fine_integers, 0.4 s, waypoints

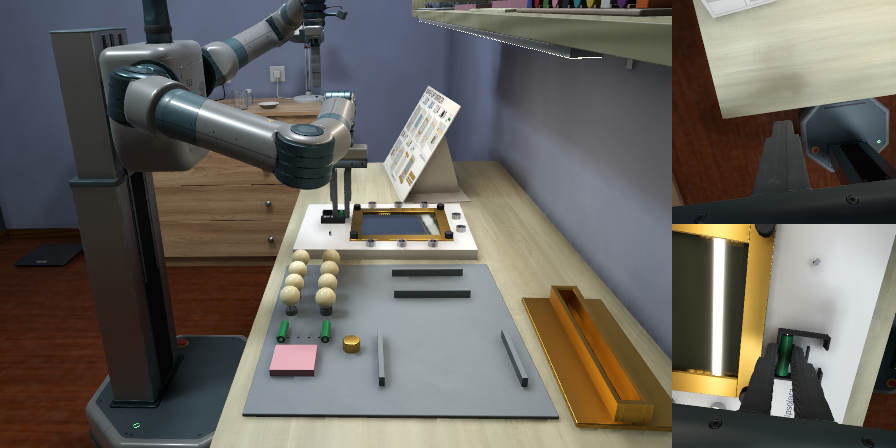R 489 -107 43, -1 0 -100, -100 2 1, 17. L 403 339 301, 0 0 -100, 0 -100 0, 0. Base. Camera 557 -1406 512, -6 93 -36, 100 5 -3
48915,-10665,4301,21916,-22431,-48,1718,40290,33942,30115,31378,51,38,0,0,0,0

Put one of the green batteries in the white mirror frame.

48788,-10739,5517,21967,-22466,34,2775,40269,33955,30108,31391,53,41,20,-2,-18,1
